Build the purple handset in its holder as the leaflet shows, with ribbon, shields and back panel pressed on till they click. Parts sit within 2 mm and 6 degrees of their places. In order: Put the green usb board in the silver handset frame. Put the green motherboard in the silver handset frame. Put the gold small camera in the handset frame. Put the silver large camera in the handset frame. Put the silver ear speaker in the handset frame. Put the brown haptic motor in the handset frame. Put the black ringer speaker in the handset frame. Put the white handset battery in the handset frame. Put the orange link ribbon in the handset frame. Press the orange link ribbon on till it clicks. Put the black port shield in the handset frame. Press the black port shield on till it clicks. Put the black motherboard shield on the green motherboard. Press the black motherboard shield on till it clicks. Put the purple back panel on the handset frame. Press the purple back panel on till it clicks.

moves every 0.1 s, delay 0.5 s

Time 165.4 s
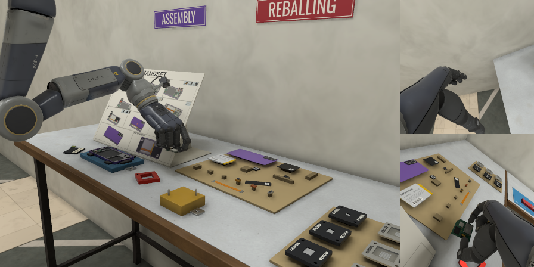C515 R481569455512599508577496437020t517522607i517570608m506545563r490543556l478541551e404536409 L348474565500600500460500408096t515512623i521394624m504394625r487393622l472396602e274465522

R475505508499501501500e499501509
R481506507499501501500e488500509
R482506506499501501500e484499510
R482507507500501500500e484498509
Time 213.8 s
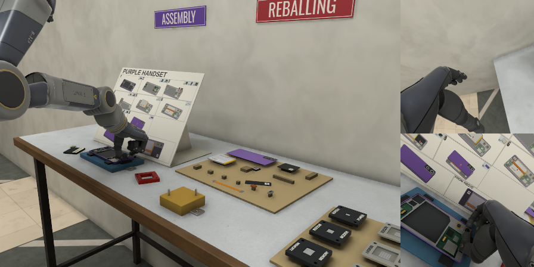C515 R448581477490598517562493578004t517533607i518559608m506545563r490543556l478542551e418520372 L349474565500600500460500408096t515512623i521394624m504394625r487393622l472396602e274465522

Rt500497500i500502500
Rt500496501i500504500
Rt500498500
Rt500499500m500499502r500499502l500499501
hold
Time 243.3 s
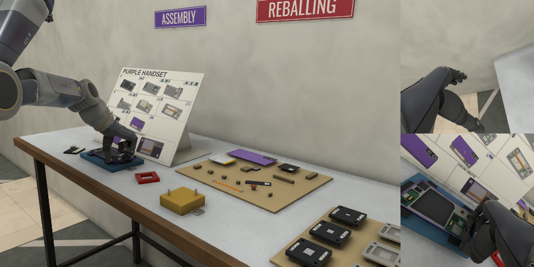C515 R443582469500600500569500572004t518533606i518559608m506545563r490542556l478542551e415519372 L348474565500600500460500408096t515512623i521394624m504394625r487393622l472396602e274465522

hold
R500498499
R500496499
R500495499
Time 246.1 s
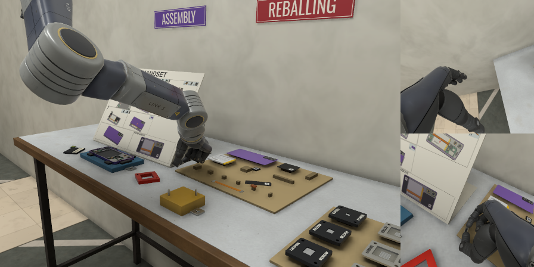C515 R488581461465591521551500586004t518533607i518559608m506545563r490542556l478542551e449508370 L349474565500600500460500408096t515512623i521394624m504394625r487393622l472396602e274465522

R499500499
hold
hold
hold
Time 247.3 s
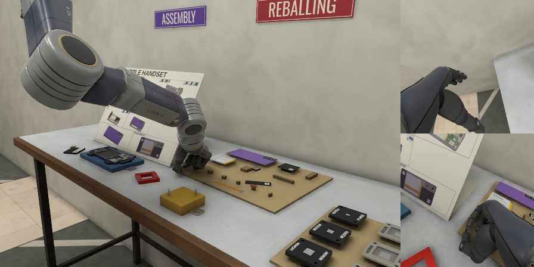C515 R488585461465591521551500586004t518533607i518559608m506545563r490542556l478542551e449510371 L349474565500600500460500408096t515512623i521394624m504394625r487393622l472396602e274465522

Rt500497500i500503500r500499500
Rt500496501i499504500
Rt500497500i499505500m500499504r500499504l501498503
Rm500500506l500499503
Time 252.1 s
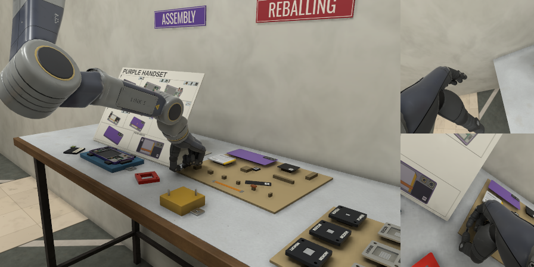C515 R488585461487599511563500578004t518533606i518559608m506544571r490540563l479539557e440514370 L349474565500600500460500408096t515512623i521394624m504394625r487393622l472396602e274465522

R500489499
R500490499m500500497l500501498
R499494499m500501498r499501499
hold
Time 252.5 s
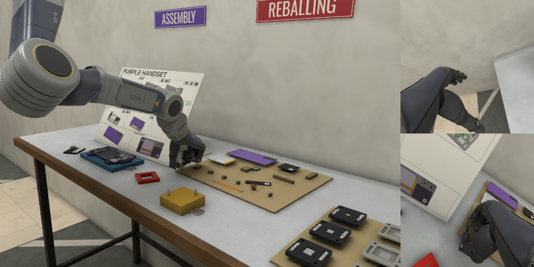C515 R488582461487599511563500578004t518533607i518559608m506544567r490540559l479540554e440513370 L349474565500600500460500408096t515512623i521394624m504394625r487393622l472396602e274465522

hold
Rm500500499r500501499l500501499
R499498499
R493488496498501499500
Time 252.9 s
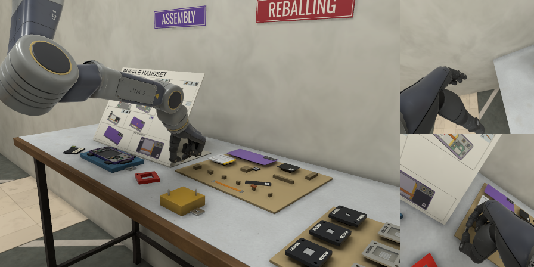C515 R488578461487599511563500578004t518533607i518559608m506544564r491541557l479541552e440512369 L349474565500600500460500408096t515512623i521394624m504394625r487393622l472396602e274465522

R485479491497501499500
R472479486496502498500e478491487
R461485484495502498500
R454493494494502499500
R452498507493503499500
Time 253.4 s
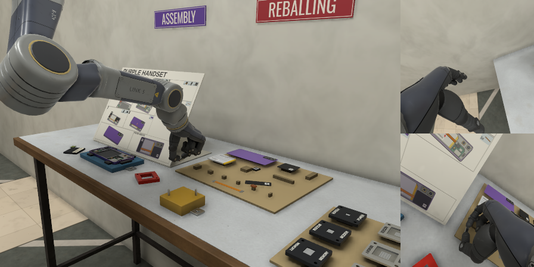C515 R488577460487599510563500578004t518533607i518559608m506545563r490542556l478542551e440512368 L349474565500600500460500408096t515512623i521394624m504394625r487393622l472396602e274465522

R453500518493503498500
R456501524494502498500
R459506524494502499500e497522522
R463512521494502499500e503520522
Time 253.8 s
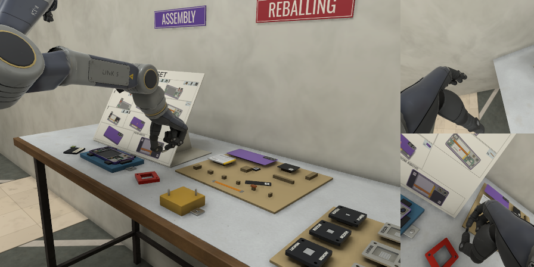C515 R474569455490599504565503576004t518533607i518559608m506545562r490542556l478542551e430509363 L349474565500600500460500408096t515512623i521394624m504394625r487393622l472396602e274465522

R472518516495502499500
R482520510497502499500
R491515504
R497509501
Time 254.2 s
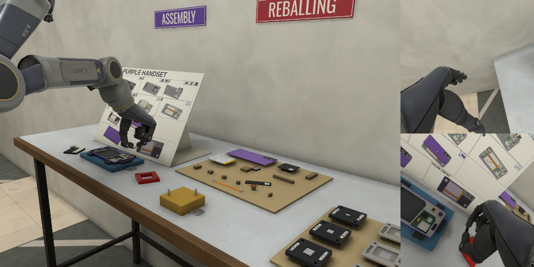C515 R454570463493600495569509572004t518533607i518559608m506545562r490542556l478542551e418517369 L348474566500600500460500408096t515512623i521394624m504394625r487393622l472396602e274465522

hold
hold
hold
hold
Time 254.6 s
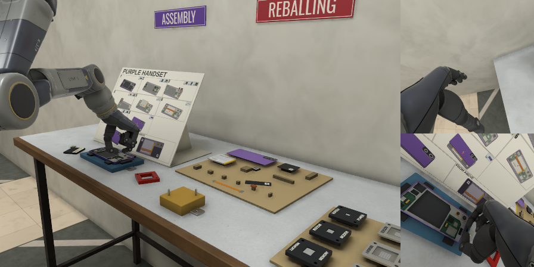C515 R443577469494599489571512569004t518533607i518559608m506545562r490542556l478542551e419524377 L348474565500600500460500408096t515512623i521394624m504394625r487393622l472396602e274465522

hold
R501500498
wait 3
R500503498499499499500
R499506498498499498500
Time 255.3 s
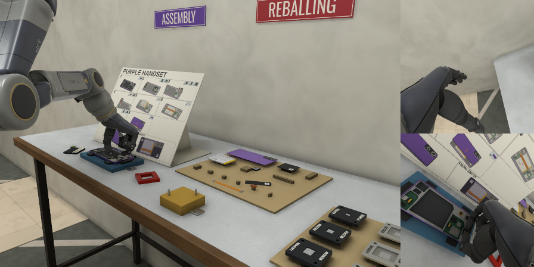C515 R443579470494599489571512570004t518533607i518559608m506545562r490542556l478542551e419524378 L348474565500600500460500408096t515512623i521394624m504394625r487393622l472396602e274465522

R499506498
R500504499
hold
hold
R501500500
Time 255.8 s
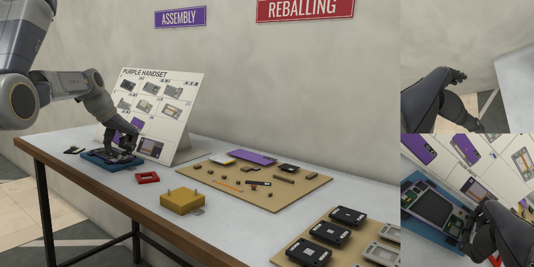C515 R443579469495599488571512570004t518533607i518559608m506545562r490542556l478542551e419524378 L348474565500600500460500408096t515512623i521394624m504394625r487393622l472396602e274465522

R502501501501499500500
R502501500507499498500
R500502498512499497500
R499501498509499498500
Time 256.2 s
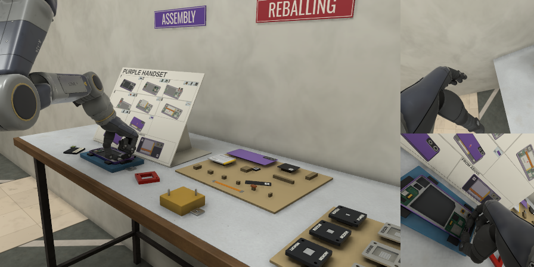C515 R443581469496599487570512570004t518532607i519559608m506545562r490542556l478542551e419524378 L348474565500600500460500408096t515512623i521394624m504394625r487393622l472396602e274465522

R498500499504500500500
R499500499504500503500
R501501498506500506500
R501501498508500508500
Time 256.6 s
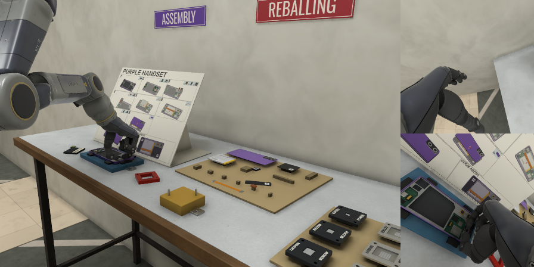C515 R444581470497600491570508571004t518532607i519559608m506545562r490542556l478542551e419523376 L348474565500600500460500408096t515512623i521394624m504394625r487393622l472396602e274465522

R501500498508500507500
R501500498505500504500
hold
hold
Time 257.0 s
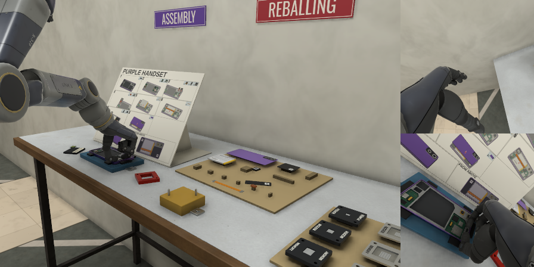C515 R443582470497600501570501572004t518532607i519559608m506545562r490542556l478542551e418519372 L348474565500600500460500408096t515512623i521394624m504394625r487393622l472396602e274465522

Rt500503498i500496499
Rt500501499i500499499
Rt500499500i500501500
Rt500497500i500502500
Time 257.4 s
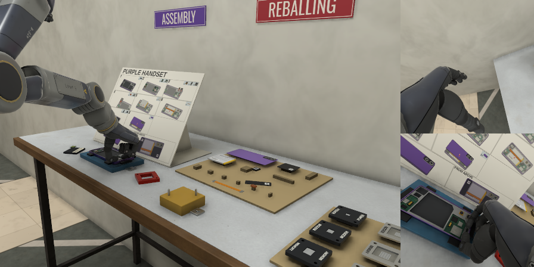C515 R443582470488599511569500572004t518532607i519559608m506545562r490542556l478542551e420516368 L348474565500600500460500408096t515512623i521394624m504394625r487393622l472396602e274465522

Rt500495501i500504500
Rt500496500
Rt500497500i500503500
hold
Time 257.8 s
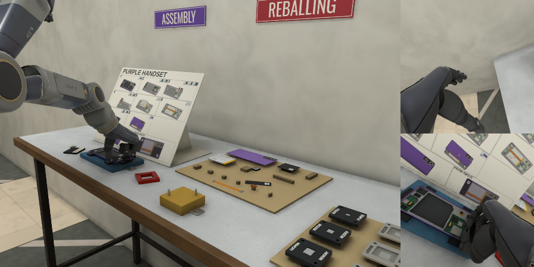C515 R443582470488599512569500572004t518532607i518559609m506545562r490542556l478542551e420516368 L348474565500600500460500408096t515512623i521394624m504394625r487393622l472396602e274465522

Rt500498501
R500499499
R500496499
R501491498
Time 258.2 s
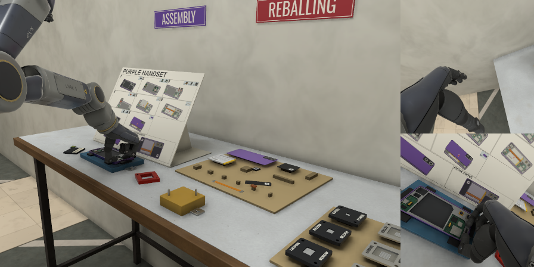C515 R443582470488599512570500572009t518529607i518562608m506545562r490542556l478542551e420516368 L348474565500600500460500408096t515512623i521394624m504394625r487393622l472396602e274465522

R502486497t500502500i500501500m500499504r500498502l500499501e506496496
R503483496m500498507r500498506l501498505
R503483496t499503499m500498508r500500505l500498504
R502489497i499500499m500500506r500500504l501498506
Rm500501505r500500502
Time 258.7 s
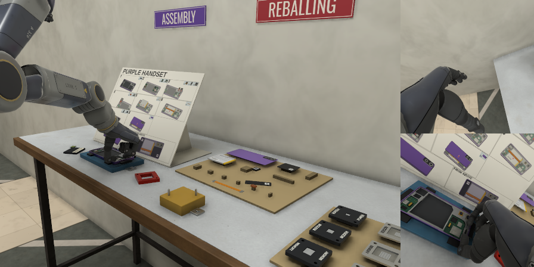C515 R443580470488599512570500572012t518527607i518563608m506545562r490542556l478542551e420516368 L348474565500600500460500408096t515512623i521394624m504394625r487393622l472396602e274465522

Rr500500502l501499504
Rr500500502
R502499498m500500501r500500502
R511493494m500500501r500500502
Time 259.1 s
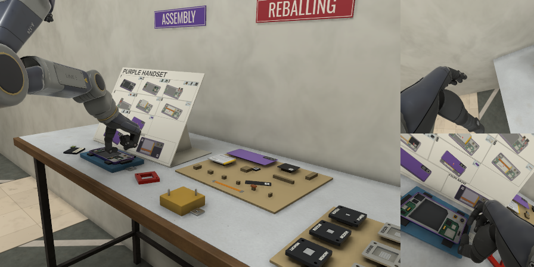C515 R445574468488599512570500572009t518529607i518564608m506543570r490541561l478540555e422513366 L348474565500600500460500408096t515512623i521394624m504394625r487393622l472396602e274465522

R522487489r500500502
R533490485
R541495481r500499501e527478488
R545498479500501500500
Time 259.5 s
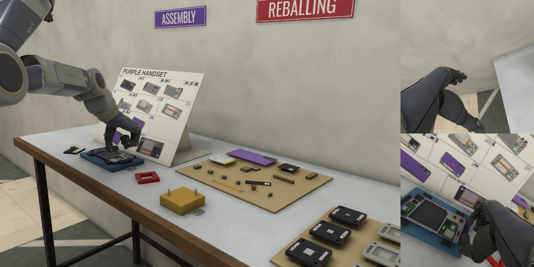C515 R445573468488599512570500572009t517530606i518564608m506544573r490541563l479539559e422513365 L348474565500600500460500408096t515512623i521394624m504394625r487393622l472396602e274465522

R546499479e521480492
R546500479e511488495
R546500480e507493498
R545499480e506496500
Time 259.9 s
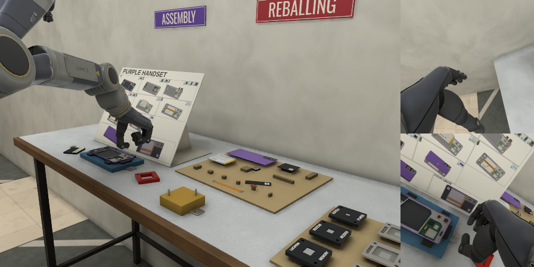C515 R456570463488599511569500572009t517530606i518564608m506543574r490541566l479539559e426509362 L348474565500600500460500408096t515512623i521394624m504394625r487393622l472396602e274465522

R545499479501501500500e505501502
R545500479e503507505
R545500480e501515509
R545500480e501521514
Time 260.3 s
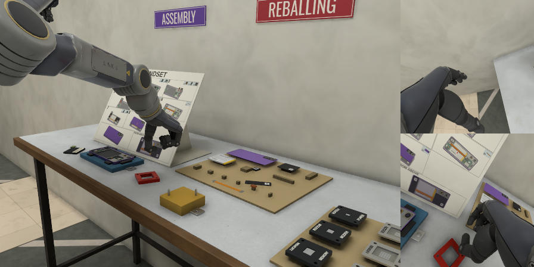C515 R476569454488599511570501571009t517530606i518564608m506543574r490540566l479539559e436500359 L349474565500600500460500408096t515512623i521394624m504394625r487393622l472396602e274465522

R545500479e504522517
R544500479500501499500e514511514
R544500480e519506513
R544501480e522506515
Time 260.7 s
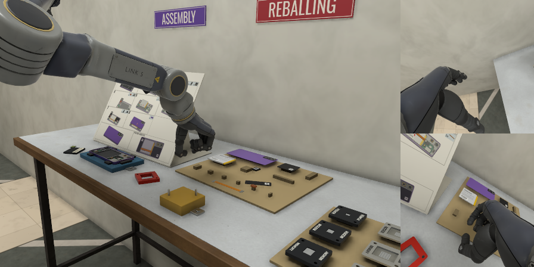C515 R497569446487598512571500571009t517530606i518564608m506543574r490540566l479539559e439500359 L349474565500600500460500408096t515512623i521394624m504394625r487393622l472396602e274465522

R540504481e523503515
R532509485
R522512489
R511510494
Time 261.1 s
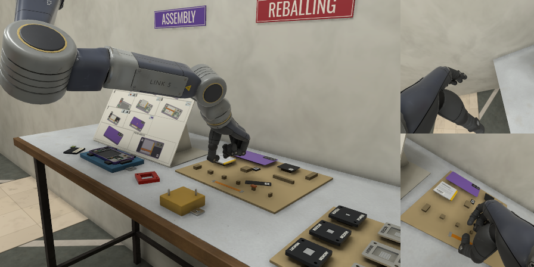C515 R517569437488598512571500570009t517530606i518564608m506543574r490540566l479539559e442507366 L349474565500600500460500408096t515512623i521394624m504394625r487393622l472396602e274465522

R503506497
R499503499500501500500
hold
hold
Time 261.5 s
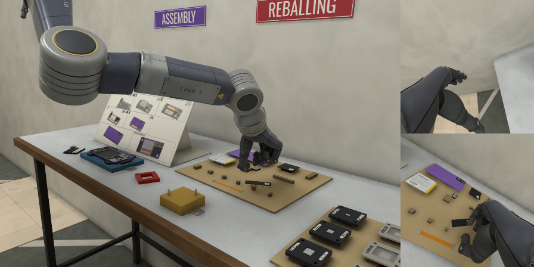C515 R533572430487598513571500570009t517530606i518564608m506543574r490540566l479539559e452509372 L349474565500600500460500408096t515512623i521394624m504394625r487393622l472396602e274465522

hold
hold
hold
R499499500
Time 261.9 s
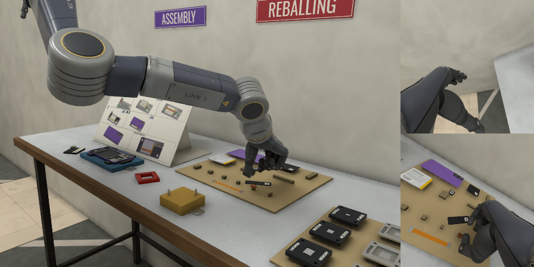C515 R535575429488598513572500570009t517530606i518564608m506543574r490540566l479539559e454509374 L349474565500600500460500408096t515512623i521394624m504394625r487393622l472396602e274465522

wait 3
R499507499500501500500
R498515498500502500500
R498516498500502500500
R499512499
R500508499500501499500
R500504499
